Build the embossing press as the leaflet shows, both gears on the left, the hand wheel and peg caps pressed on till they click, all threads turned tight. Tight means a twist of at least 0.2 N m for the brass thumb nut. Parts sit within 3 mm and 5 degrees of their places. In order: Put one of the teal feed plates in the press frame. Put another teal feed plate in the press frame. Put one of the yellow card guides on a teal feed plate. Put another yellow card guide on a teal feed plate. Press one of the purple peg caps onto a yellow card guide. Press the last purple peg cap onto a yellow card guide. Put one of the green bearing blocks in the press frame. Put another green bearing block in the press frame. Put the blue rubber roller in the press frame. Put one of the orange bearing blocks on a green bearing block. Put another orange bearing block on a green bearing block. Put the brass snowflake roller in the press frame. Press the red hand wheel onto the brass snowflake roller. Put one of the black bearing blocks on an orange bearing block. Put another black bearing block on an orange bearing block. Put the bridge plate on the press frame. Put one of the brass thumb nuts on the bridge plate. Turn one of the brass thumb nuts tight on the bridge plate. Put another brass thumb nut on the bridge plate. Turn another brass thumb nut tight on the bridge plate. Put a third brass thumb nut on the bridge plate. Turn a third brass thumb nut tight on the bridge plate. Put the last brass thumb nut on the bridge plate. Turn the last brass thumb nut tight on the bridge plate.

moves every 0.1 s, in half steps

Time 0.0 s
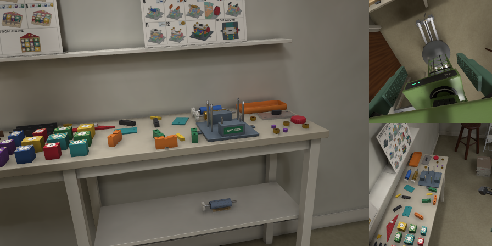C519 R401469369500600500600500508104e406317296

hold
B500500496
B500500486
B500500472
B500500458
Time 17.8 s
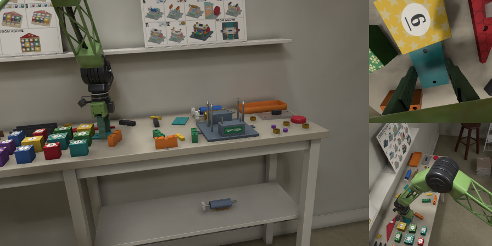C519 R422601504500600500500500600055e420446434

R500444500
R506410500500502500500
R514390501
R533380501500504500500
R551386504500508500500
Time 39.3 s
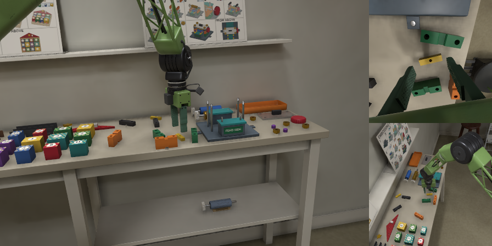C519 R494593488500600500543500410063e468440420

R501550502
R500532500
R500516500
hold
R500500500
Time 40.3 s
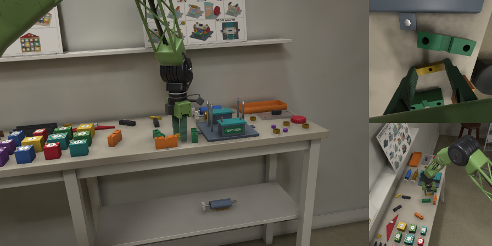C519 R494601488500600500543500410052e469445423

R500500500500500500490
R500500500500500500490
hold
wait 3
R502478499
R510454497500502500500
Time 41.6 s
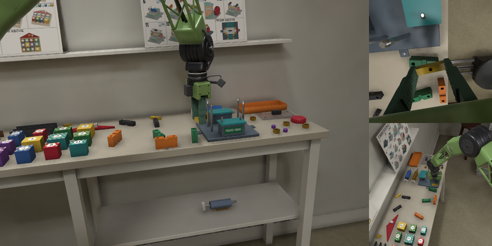C519 R514583481500600500531500405051e478435412

R594464465500518500500
R582468472500516500500
R567476480499512498500
R545488504499508498500
R525498526500506500500
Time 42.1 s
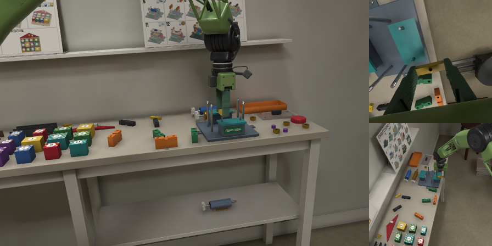C519 R532576477500600500519500402051e488433405

R508506543500504500500
R496512548
R494518536
R497518518
R500510506
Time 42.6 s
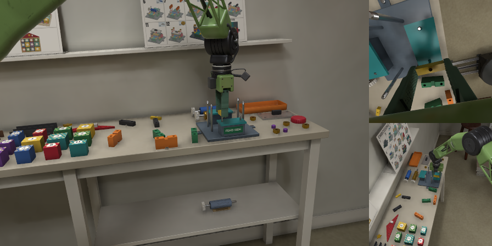C519 R531580486500600500518500402051e488440411

R498504501
hold
hold
hold
R500504500
R501506502
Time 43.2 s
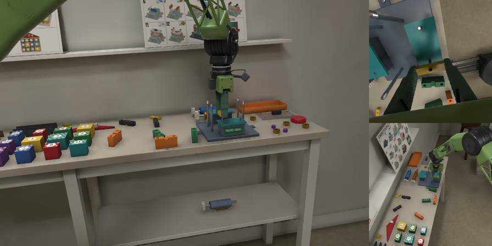C519 R531580486500600500518500402051e488441411

R501510502
R500510500
R500510500
R500510500
R500512500
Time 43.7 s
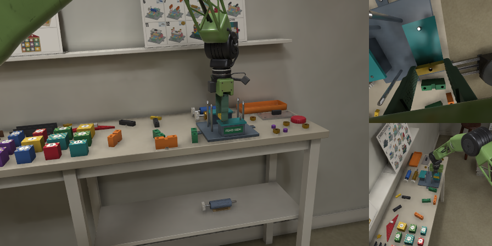C519 R531583486500600500518500402051e489442412

R500512500
R500512500
R500510500
R500506500
hold
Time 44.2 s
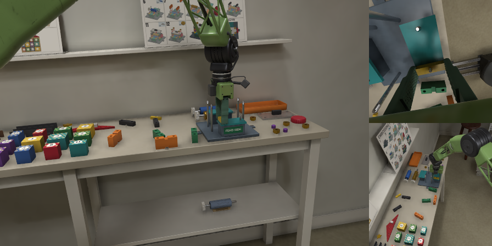C519 R531586486500600500518500402051e489444413

hold
R500500500500500500510
R500500500500500500508
hold
hold
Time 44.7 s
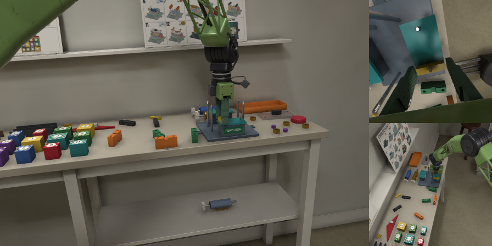C519 R531586486500600500518500402059e489444413

R500496500
R500476500
R498448501500498500500
R492416509503490503500
R484400519502480506500
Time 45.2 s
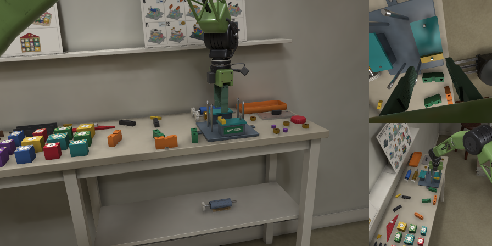C519 R530572487498600501523502403059e487438409

R471412530506464510500
R458436544509450513500
R450470553515440514500
R446496557519434516471
R446516557520432514500
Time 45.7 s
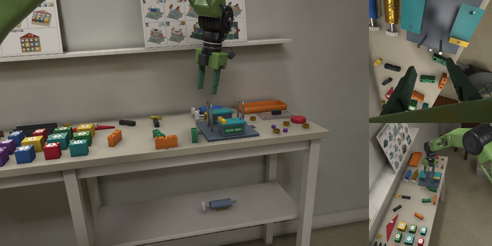C519 R518561500484598508568517428054e483435409

R447526558523434515500
R446532557525436513500
R447532558528436511500
R444534558530436511500
R444534558535436510500
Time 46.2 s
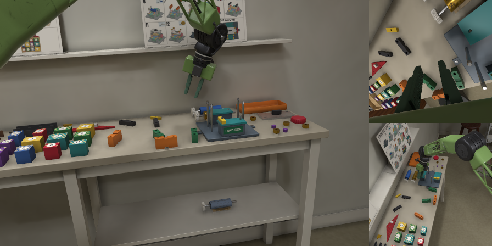C519 R503570516466593516592537486030e482446418

R446534557536438508500
R446532560538440507500
R446534560541440505500
R446532557544442505500
R446530557545444504500
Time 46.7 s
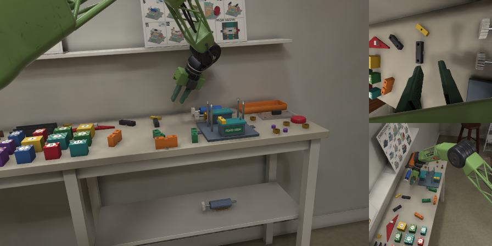C519 R488578531449583525579534551030e481460427

R446532557547444502500
R446532560548446501500
R447530555548452501500
R454530547543462500500
R460528537531472500500
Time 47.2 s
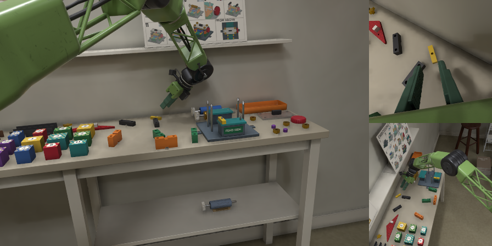C519 R474586546437571531548505588030e478477436

R470526523517486501500
R479522513506496500500
R492510507
hold
hold
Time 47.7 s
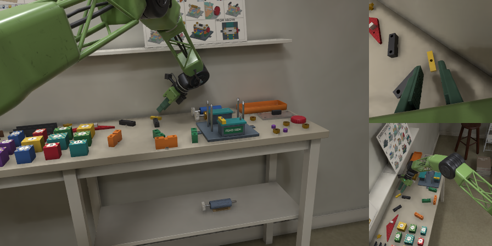C519 R470590548435569531544500590030e476482438

hold
R497502500
R487512506
R476526512
R469536516
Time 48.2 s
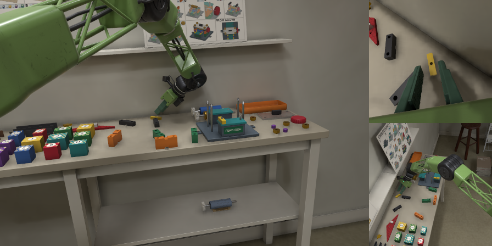C519 R467594550435570531544501590030e475484440

R466538516
R472528513
R482518510
R493508504
hold
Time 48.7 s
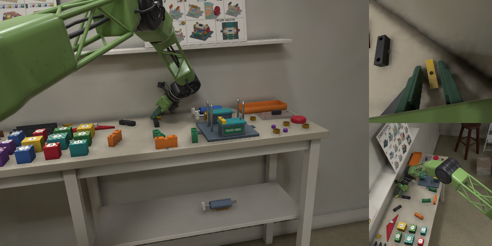C519 R462599552435569531544501590030e471490443

R500500500
R500500500500498500470
hold
hold
hold
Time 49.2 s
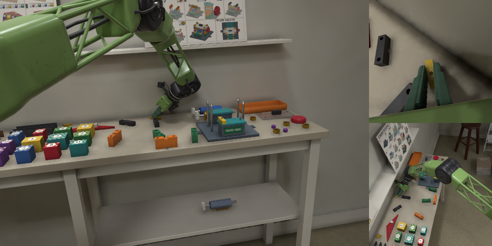C519 R462599552435569531543501590013e471490443

hold
hold
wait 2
R506482495
R515460487
R534438469
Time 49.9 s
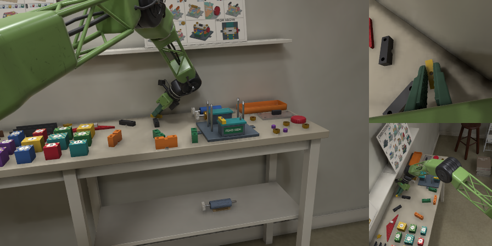C519 R463595551435569531543500590013e472486441

R549428453
R561418442500500500500
R564416437500502500500
R573422435499506498500
R580432434496512495500
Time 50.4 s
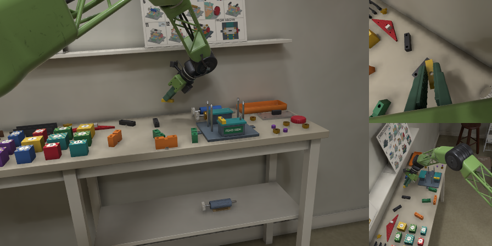C519 R480574536436570533546500589013e481464429

R589450432493522495500
R598466430492530494500
R605484432493538492500
R609498433495544494500
R612506434496548495500
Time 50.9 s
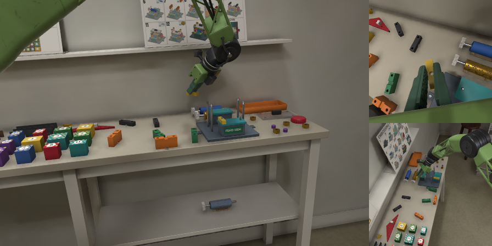C519 R506566518452574547571501571013e492445412

R613508435499550496500
R610508435503550497500
R610508435506550500500
R605512439507546502500
R594516446507540502500
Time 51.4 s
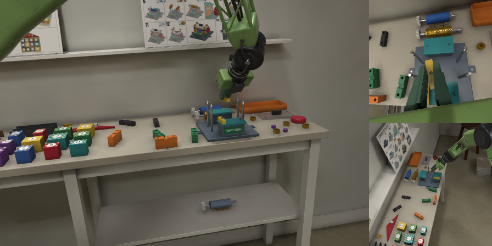C519 R537569500478573565595500532013e503437398

R568530460507530502500
R542544475507520502500
R519544489503510500500
R507530496
R500516500
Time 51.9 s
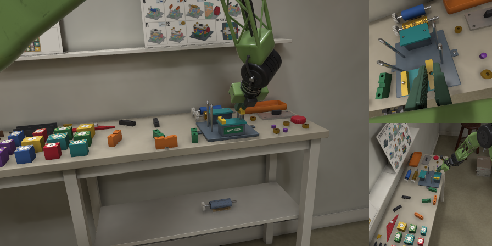C519 R547578494488570571599500516013e510441396

R500506500
hold
hold
hold
R500502500
R502506499
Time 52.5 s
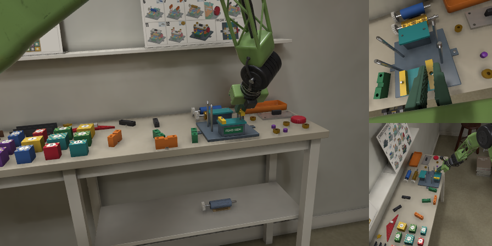C519 R547579494488570571599500516013e510442396

R502510499
R500510500
R498510501
R500512500
R500512500
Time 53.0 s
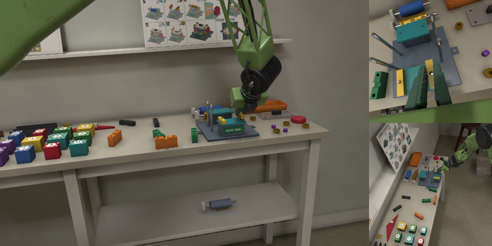C519 R547582494488570571599500516013e511444397

R500512500
R500512500
R500512500
hold
hold
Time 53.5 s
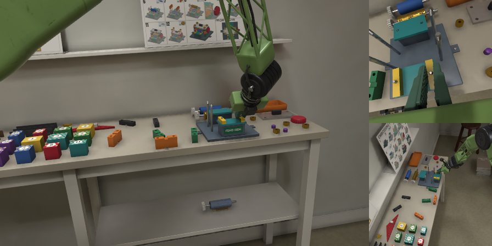C519 R547584494488570571599500516013e512446398

R500500500500502500510
R500500500500500500508
hold
hold
R500496500
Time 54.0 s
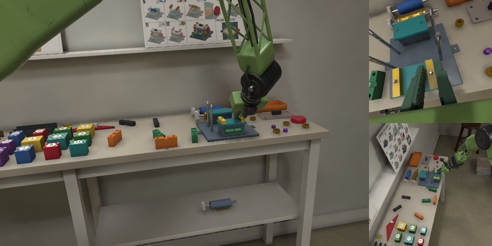C519 R547584494488570571599500516021e512446398

R503480500498502501500
R508464501495504504500
R520466502490508506500
R533480501482512507500
R535490501478514508506
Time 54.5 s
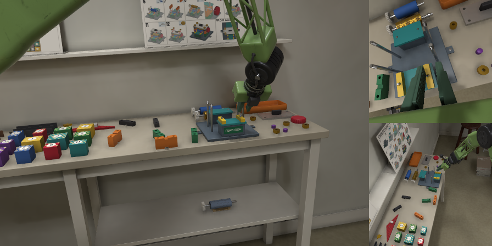C519 R552578494489575566599505510021e511442396

R537498500477516510500
R540508500477516510500
R540514500477516507500
R538514499477518507500
R540514500477518507500
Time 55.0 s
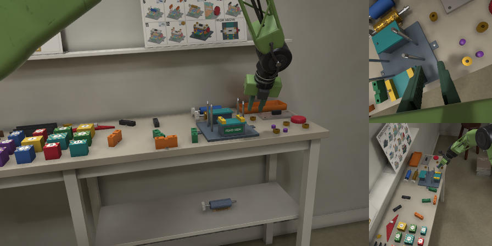C519 R562580494492586550599513493027e512446398

R544516499475520505500
R544516499475522505500
R544516499473524505500
R547516499473524505500
R554518499470526502500
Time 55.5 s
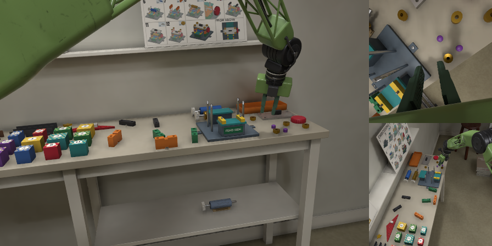C519 R574584494495596529594514470027e516458403

R564520498464532501500
R562524499464534501500
R554530499469528498500
R540532497478520495500
R520530499487512498500
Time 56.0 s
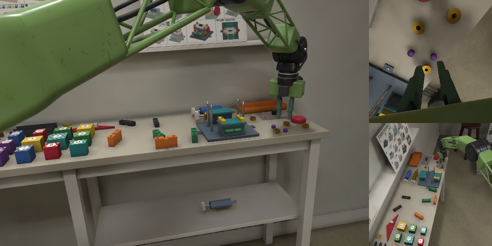C519 R589590493499600502583501444027e521481411

R507522499
hold
R500504500
hold
hold
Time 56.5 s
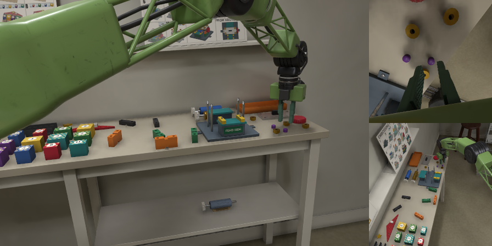C519 R590593493500600500582500443027e522485412

R499522498
R500542497
R502548499
R500532500
R500516500
